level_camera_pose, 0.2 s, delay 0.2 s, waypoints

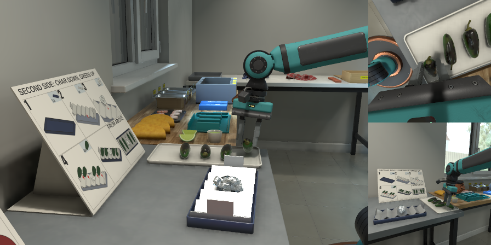R 187 304 1032, -12 99 -9, -95 -9 31, 31. Camera 359, 0 23 97, 100 1 0
R547576508488599491405491531031

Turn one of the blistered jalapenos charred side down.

R548572512488591461404499527030
